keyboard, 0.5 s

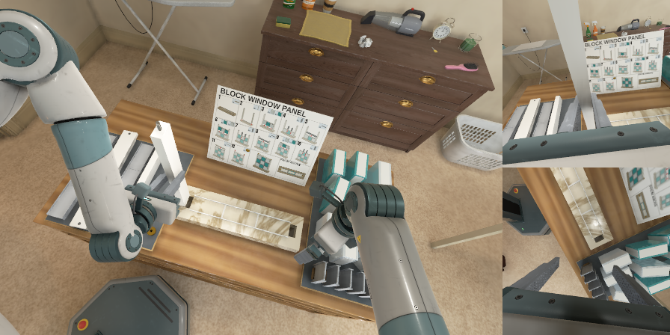R 231 610 134, -1 100 0, 75 1 66, 128. L -154 624 311, 20 52 83, 97 1 -24, 24. Base. Camera 878, 9 87 48, 100 -10 0

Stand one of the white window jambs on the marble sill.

L> d5 f5 s2 x24
